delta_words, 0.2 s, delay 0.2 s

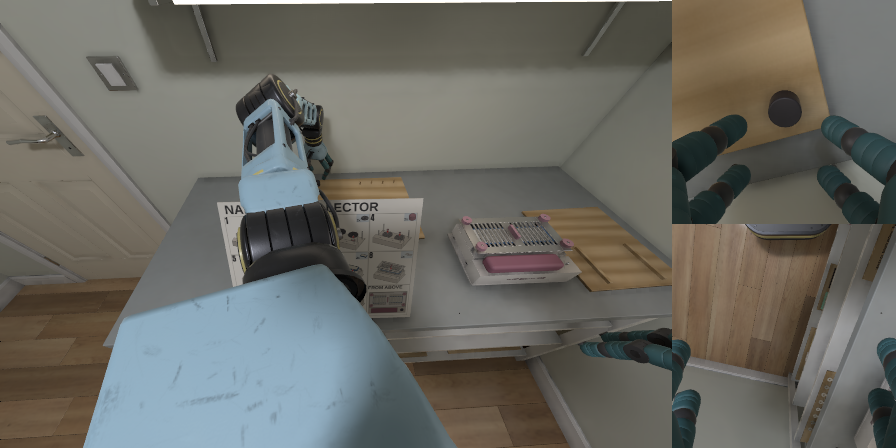R 348 302 8, 0 100 0, -30 0 95, 112, tips 19 -66 131, 19 66 131, -19 66 131, -19 -66 131. L -72 517 715, 2 99 10, -97 0 26, 45, tips 18 31 131, 19 -31 131, -19 -30 131, -19 31 131. Base. Head 72 49. Camera 577, 0 75 66, 100 0 0

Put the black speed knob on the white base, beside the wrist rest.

R right 0 L right 1 down 28 away 6 close 18t500489498i500514497m500515497r500485497 B500500500
